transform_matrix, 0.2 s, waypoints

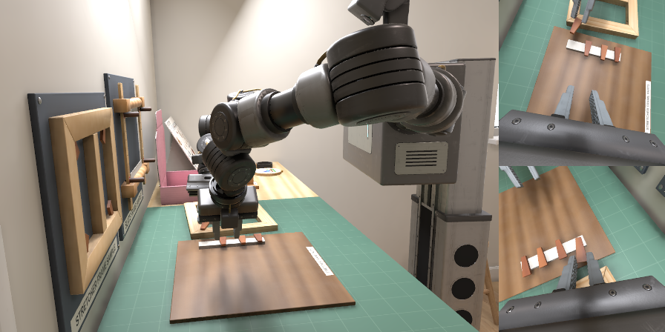R 543 65 62, 6 64 -76, 100 -8 0, 19. L 479 258 96, 7 -57 -82, -99 -13 0, 29. Base. Camera 434 1032 388, -1 -98 -19, -100 1 -3
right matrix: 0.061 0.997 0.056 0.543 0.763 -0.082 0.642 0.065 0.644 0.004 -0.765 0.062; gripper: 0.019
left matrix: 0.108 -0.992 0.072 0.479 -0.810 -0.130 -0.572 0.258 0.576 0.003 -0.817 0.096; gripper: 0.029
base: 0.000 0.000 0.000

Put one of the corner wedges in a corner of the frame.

right matrix: 0.186 0.969 0.161 0.543 0.742 -0.246 0.624 0.044 0.644 0.003 -0.765 0.061; gripper: 0.000
left matrix: 0.108 -0.992 0.072 0.480 -0.810 -0.130 -0.572 0.258 0.576 0.003 -0.817 0.096
